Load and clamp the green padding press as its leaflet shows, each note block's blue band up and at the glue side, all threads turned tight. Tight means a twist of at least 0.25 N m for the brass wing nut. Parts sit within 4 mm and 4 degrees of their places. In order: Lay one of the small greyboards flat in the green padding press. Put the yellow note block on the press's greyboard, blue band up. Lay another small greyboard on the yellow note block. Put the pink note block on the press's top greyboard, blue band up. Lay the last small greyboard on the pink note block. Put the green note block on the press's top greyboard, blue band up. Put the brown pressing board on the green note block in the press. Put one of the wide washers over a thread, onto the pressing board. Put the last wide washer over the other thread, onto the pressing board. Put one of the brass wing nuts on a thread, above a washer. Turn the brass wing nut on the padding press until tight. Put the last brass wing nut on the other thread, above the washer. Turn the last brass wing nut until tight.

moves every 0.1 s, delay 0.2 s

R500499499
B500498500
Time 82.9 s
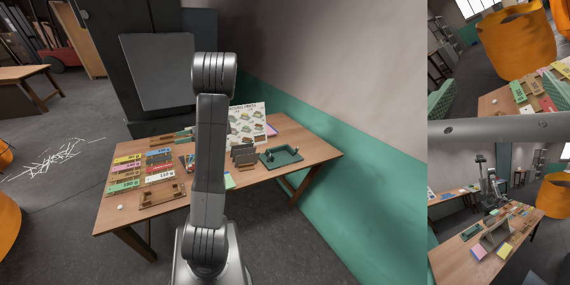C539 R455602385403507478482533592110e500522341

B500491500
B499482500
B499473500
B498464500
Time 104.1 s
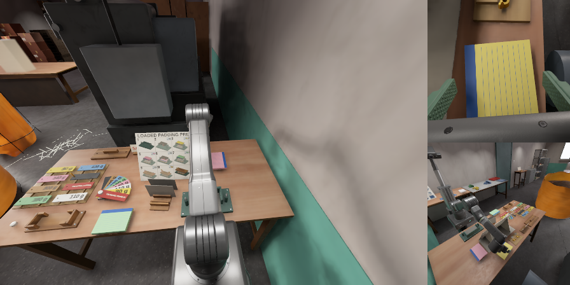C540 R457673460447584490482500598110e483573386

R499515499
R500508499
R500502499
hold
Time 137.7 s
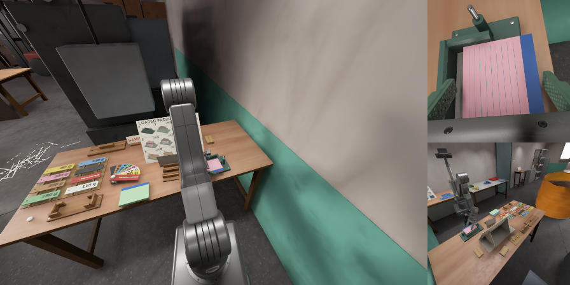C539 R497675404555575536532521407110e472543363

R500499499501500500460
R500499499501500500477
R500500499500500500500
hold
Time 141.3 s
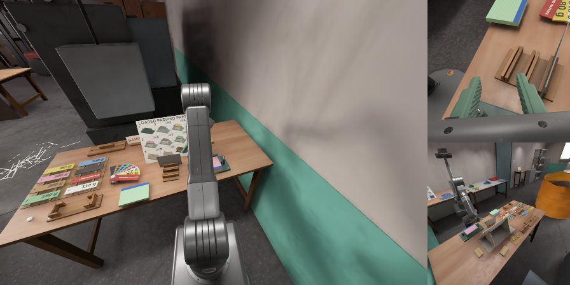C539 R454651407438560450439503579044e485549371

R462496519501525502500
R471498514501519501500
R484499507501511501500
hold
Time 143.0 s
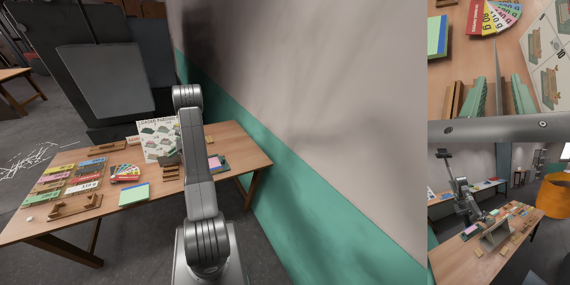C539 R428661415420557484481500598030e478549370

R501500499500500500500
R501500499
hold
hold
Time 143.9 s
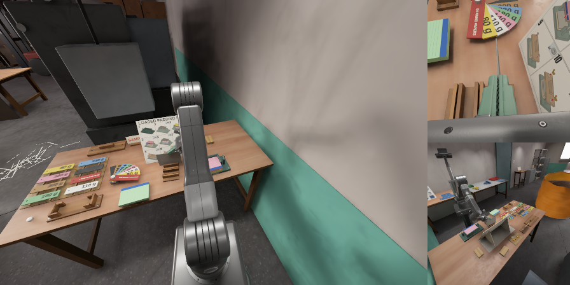C540 R428655415420558485481499598001e478545367

R547469510526497507500
R554479503529497508500
R555488496530497508500
R556499487529497508500
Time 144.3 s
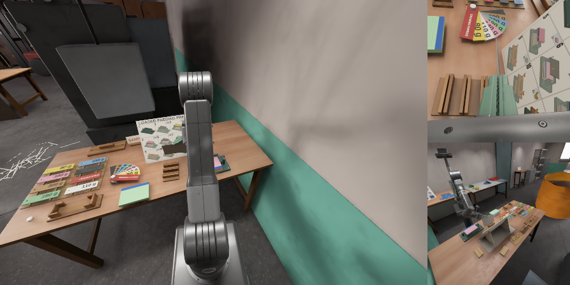C539 R442640420416554498479471593001e488536360

R555508481527497508500
R552515476526497507500
R548520472524497506500
R545524469522498506500
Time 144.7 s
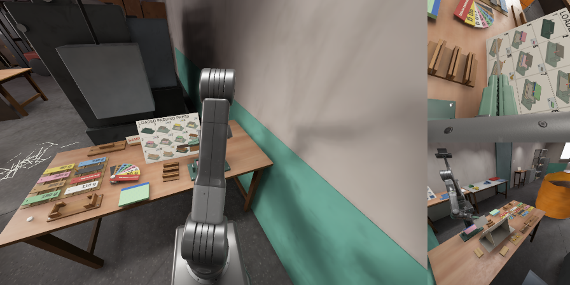C539 R466639416410541516482432571001e505535357

R543527467520498506500
R539529466518498505500
R535529467516498504500
R526524473512498502500
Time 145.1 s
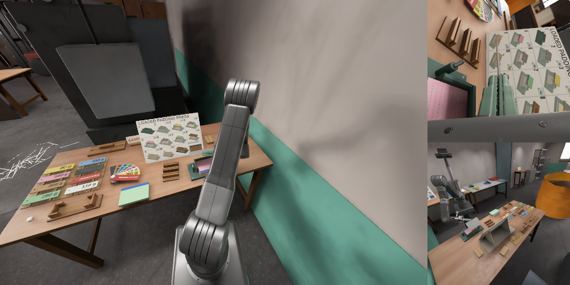C539 R486649403407526525487411544001e525544361

R517518481508498501500
R507509490504499501500
hold
R499500499
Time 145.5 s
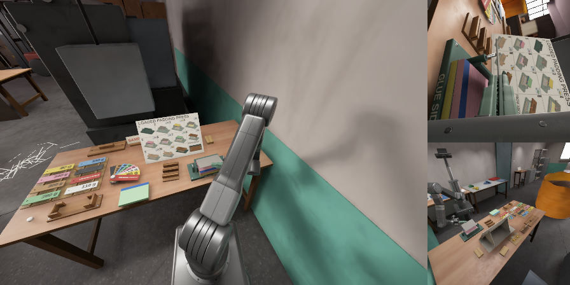C539 R498659391405517526490404527001e540556364

hold
R499501500
R498505504
R496509508
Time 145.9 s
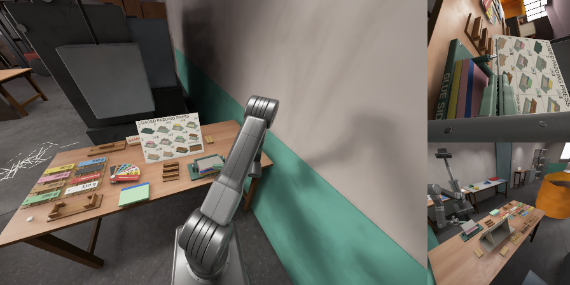C539 R498660391405516526491404526001e541558364

R495512508
R496512506
R498512502
R499510500501500499540
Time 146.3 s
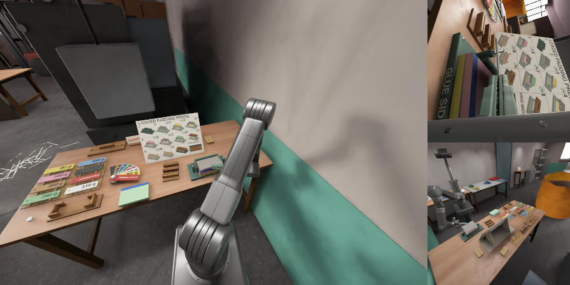C539 R497665394405516526491404526001e541563368

R500506499501500499540
R500501499500500500540
R499499499500500500540
R499499499500500500540
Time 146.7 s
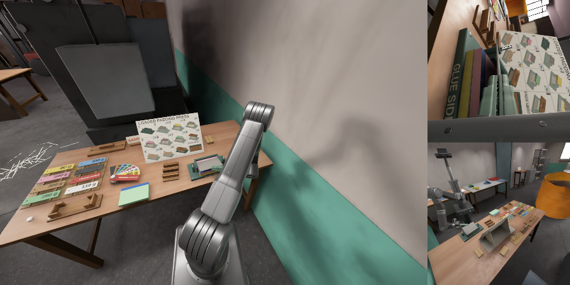C539 R497669394405517526490404525001e541565369

R499499499500500500540
R499499499500500500523
hold
R500499498
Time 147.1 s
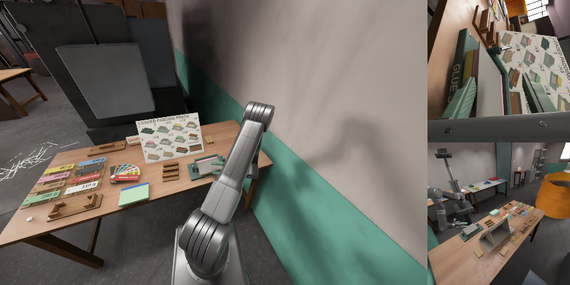C539 R497668395405517526490404526063e541565369

R502498492
R503496487
R501494494
R497493505
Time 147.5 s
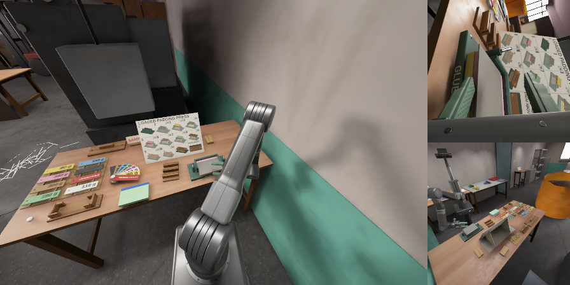C539 R498668392405517526490404526063e543564368

R494495512
R494497513
R496499508
hold
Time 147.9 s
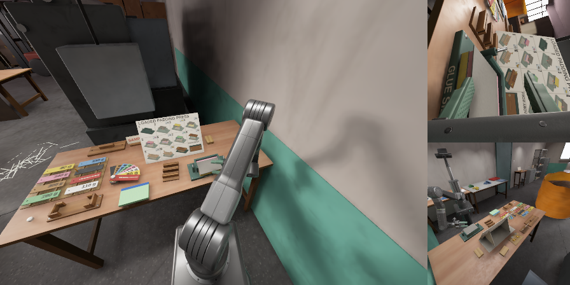C539 R497666395405517526490404526063e541563368

hold
hold
R501487496
R499475493
R489467489496500498500
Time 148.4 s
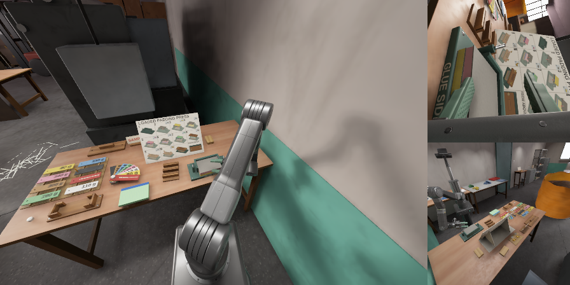C539 R496666397405517526490404526063e540563369

R475467487492501496540
R459475485488501494540
R449486483484501493540
R444493482482502492540
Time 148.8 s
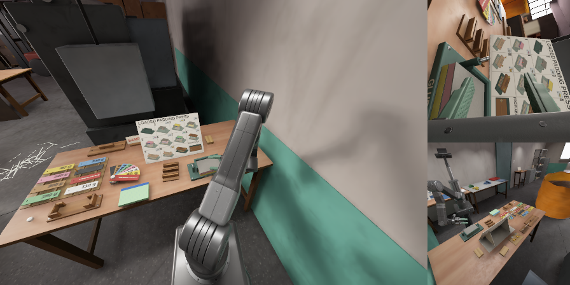C539 R492654393406521526488406531063e533549362

R443496481482502491522
R443498480483501491500
R444500481483501492500
R444502481482502492500
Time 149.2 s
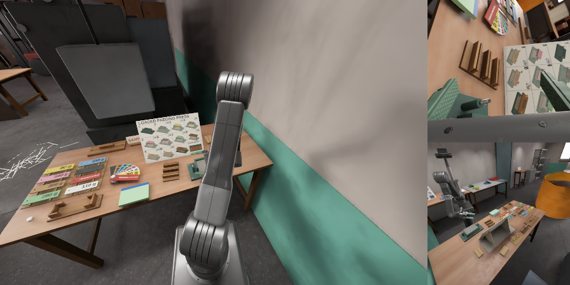C539 R469650386410538521479419555110e513535356

R444505480482502492500
R444508480482502492500
R445510480482502492500
R445512480483501492500
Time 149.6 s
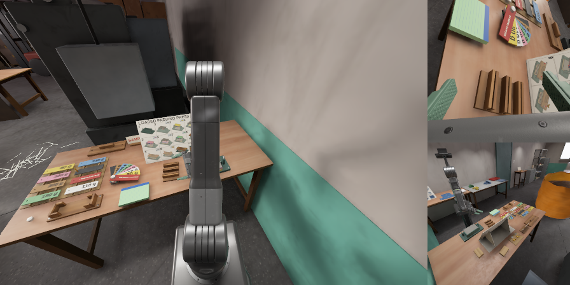C539 R444651378416552511472439574110e492528350

R446514480483501492500
R447516481483502492500
R448518481483502492500
R449520481483502492500
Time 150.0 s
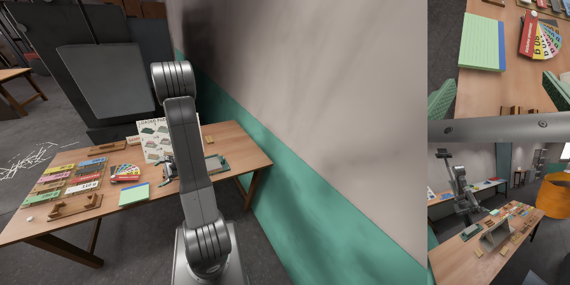C539 R420656370423563497468465588110e472528347

R453521482484502493500
R464518486488501495500
R476513491492501497500
R489506495496501498500
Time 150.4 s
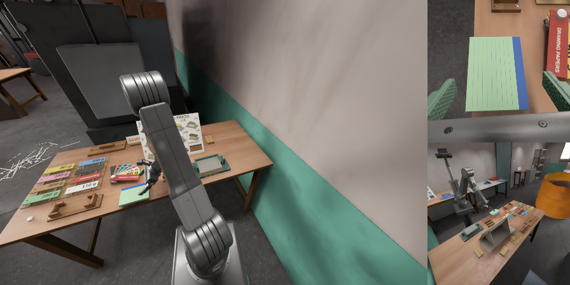C539 R398665363430569482468492594110e453535346

hold
hold
hold
hold
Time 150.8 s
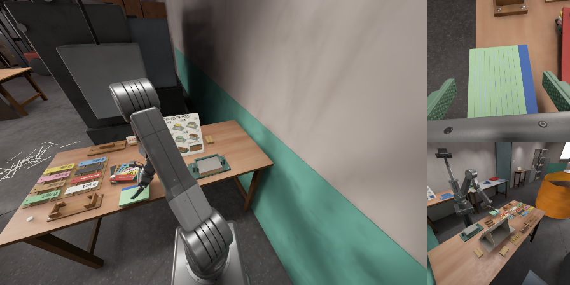C539 R391669361433570477468500595110e447539346

hold
hold
R502498500
hold
R502499499
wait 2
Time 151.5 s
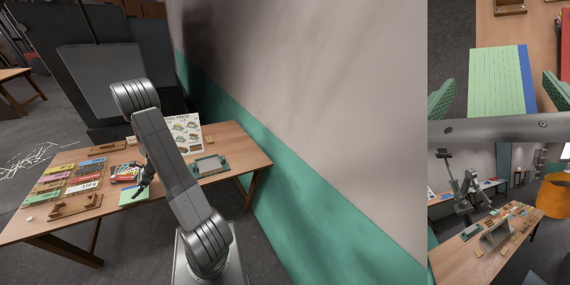C539 R392669361432570477468500595110e447538346

R495507498
R490514496
R490519495
R493519497
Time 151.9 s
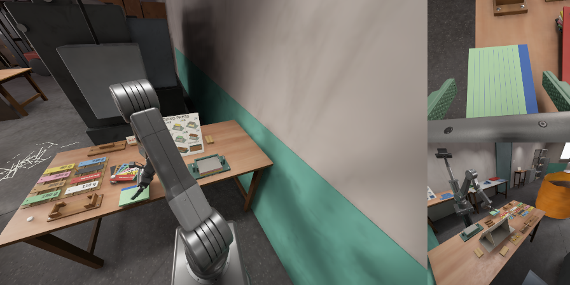C539 R390671360432570477468500595110e446539347

R497517499
R500514499
R502508499500501501500
hold
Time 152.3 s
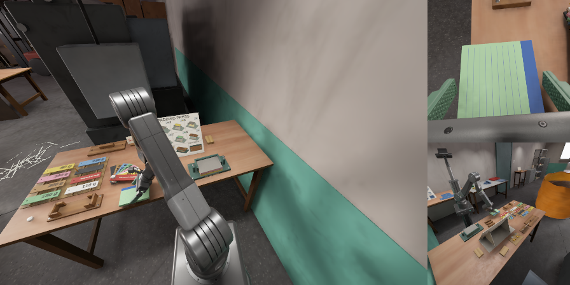C539 R387679359432570477468500595110e441546350

hold
R501499499500500500487
hold
hold
hold
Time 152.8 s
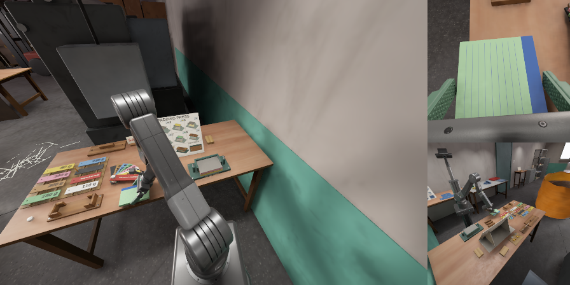C539 R387681359432570478469500595110e440548352

hold
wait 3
R502485500500499500500
R507472501500497500500
R523469507501489500500
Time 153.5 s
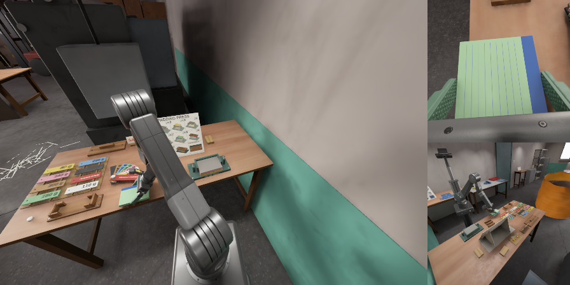C539 R387681359432570478469500595104e440548352

R541474515500480500500
R552479520500473500500
R556483521500470500500
R556485520500468500500
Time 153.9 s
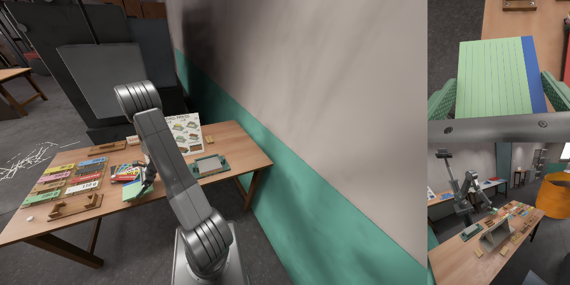C539 R397669363436570467454500589104e449541350

R555486519500468500500
R554487518500468500500
R553489518500468499500
R551490518500468499500
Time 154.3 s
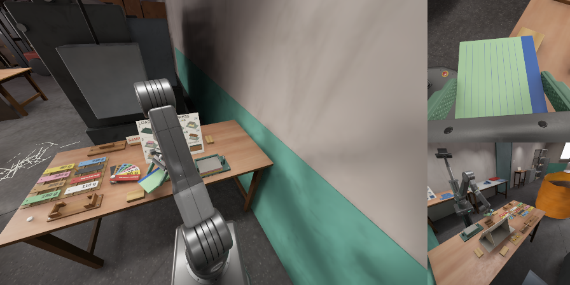C539 R420663371457570443420500560104e457542356

R549491518500467500500
R548492518500467500500
R547493517500468500500
R544494517500468500500
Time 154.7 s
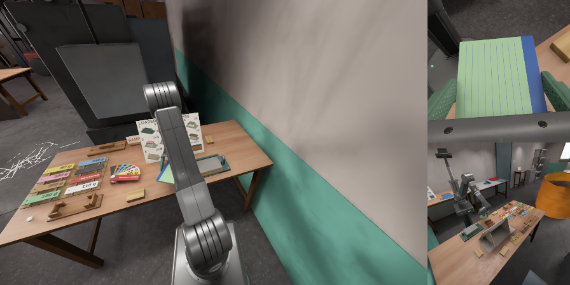C539 R442658379488570430401500517104e460545361

R542495517500468500500
R540496516500467499500
R539498516500467499500
R536499516500467500500
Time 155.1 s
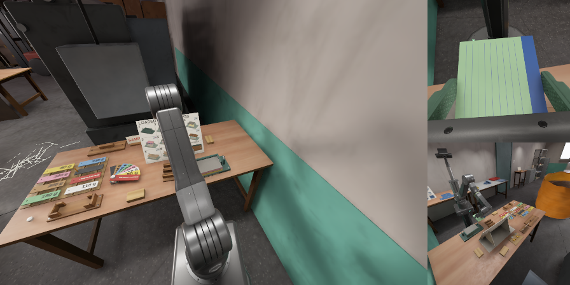C539 R461656387521570432405500470104e459547363

R534500515500468500500
R532501514500468500500
R529502514500467500500
R527503514500467500500
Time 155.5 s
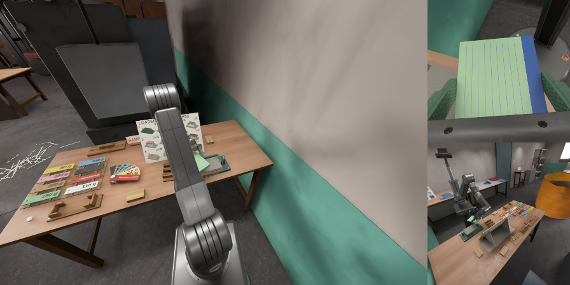C539 R477655393550570449429500430104e459546362

R525504514500468500500
R523505513500468500500
R520506512500467500500
R517508510500467500500
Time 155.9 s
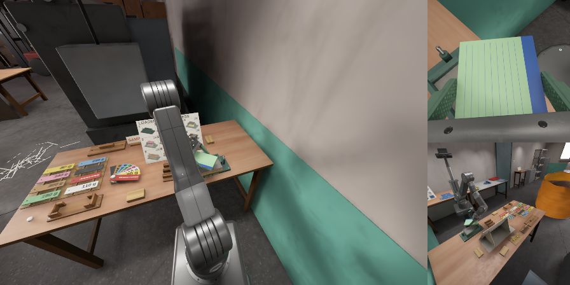C539 R489657400568570478468500405104e459543359

R514509508500469500500
R509509506500474500500
R504508503500481500500
R502505501500489500500
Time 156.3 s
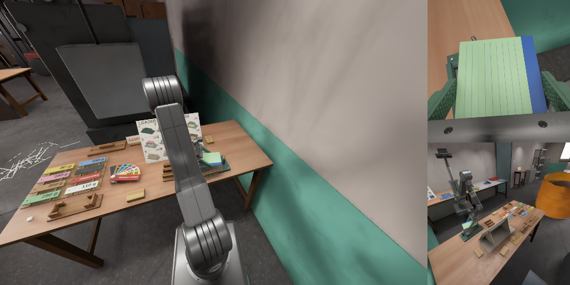C539 R496660405571570511515501401104e463539356

R501501499
hold
hold
hold
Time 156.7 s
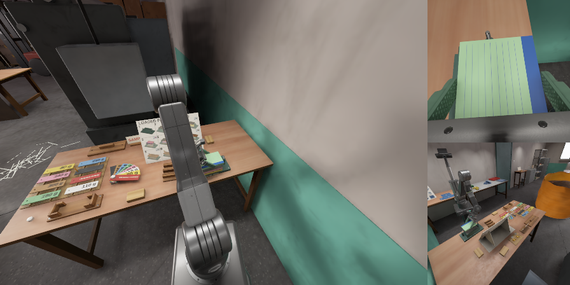C539 R497662406568569524533500406104e465538357

R500499499
hold
R499499499
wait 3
R501507499
R501514499
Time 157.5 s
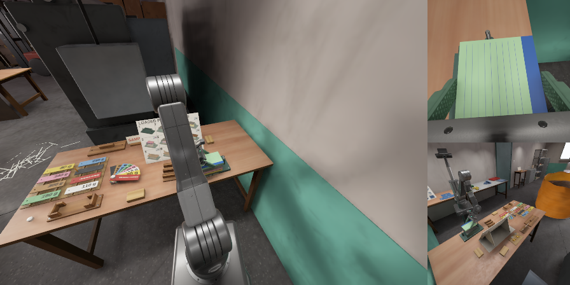C539 R497662406568569524533500406104e465538357

R500518499
R500518499500500501500
R501516498
R501513499500500500510
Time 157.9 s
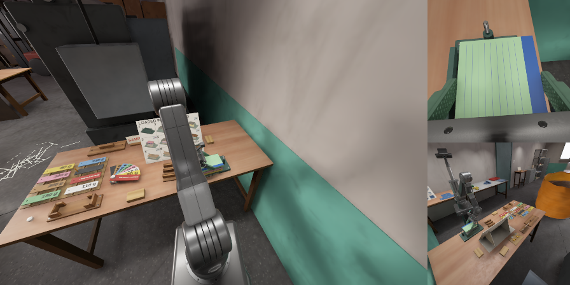C539 R497669406568570524533500406104e464542360

R500508499
hold
hold
hold
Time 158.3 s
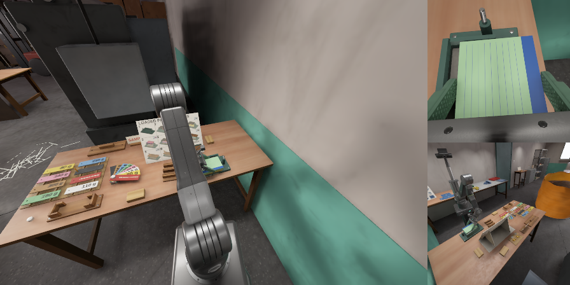C539 R497673406568570524533500405104e463547364

hold
R501499499501500501500
R501496499506500502500
R502493498511500504500
R502493497513500505500
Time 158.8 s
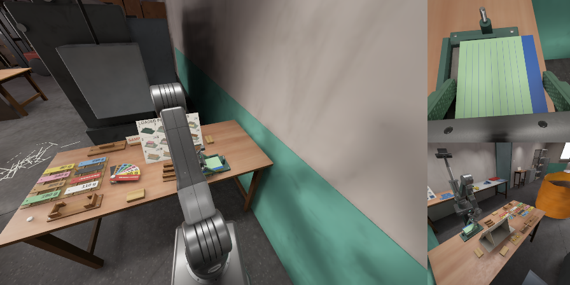C539 R497674406567570524533501406110e463546364

R501494498512500504500
R500496498507500503500
R500498499
hold
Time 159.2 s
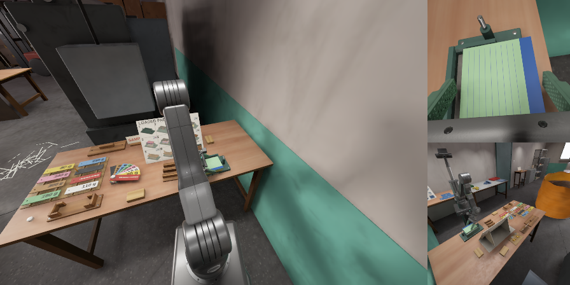C539 R497671405564568536532519407110e467543363

R500499499500500500462
hold
hold
hold
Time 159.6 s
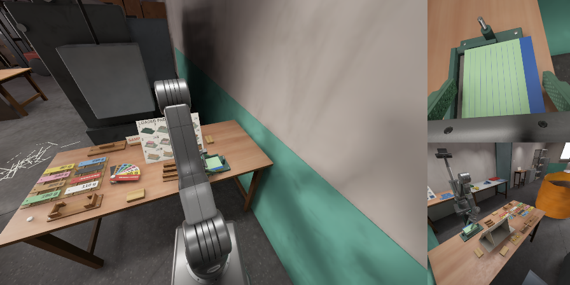C539 R497671405563568537532521408110e468543362

hold
hold
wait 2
R502490496
R503479494
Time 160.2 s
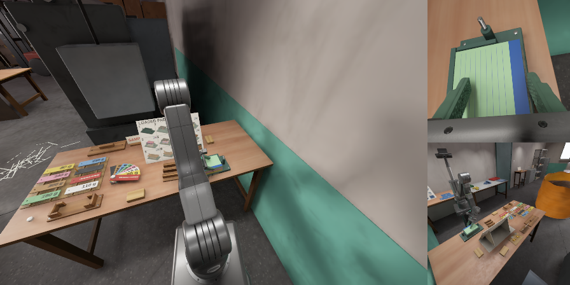C539 R497671405563568537532521408072e468543362

R503468493
R502463495
R501466497
R501475498
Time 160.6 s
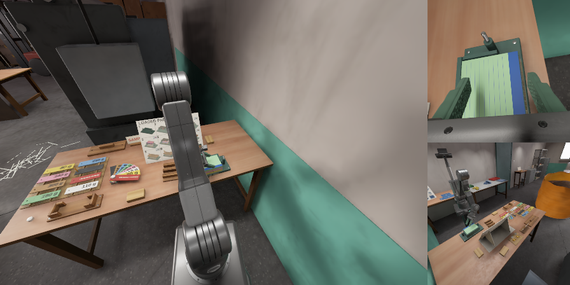C539 R498661403563569537532521408072e469536356

R501487499
hold
hold
hold
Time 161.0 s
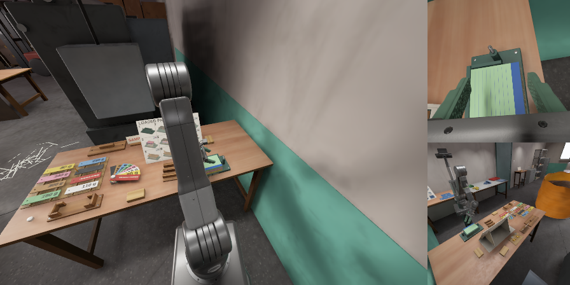C539 R498652403563569537532521408072e471528347

B501500500
R500499499 B503504502
B507513505
B512523509
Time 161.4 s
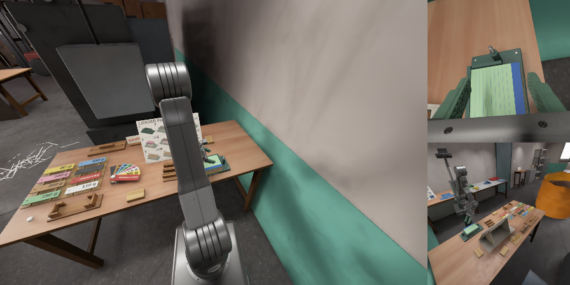C539 R498652403563569537532521408072e470529347

B517531513
B522539517
B525546519
B528551521
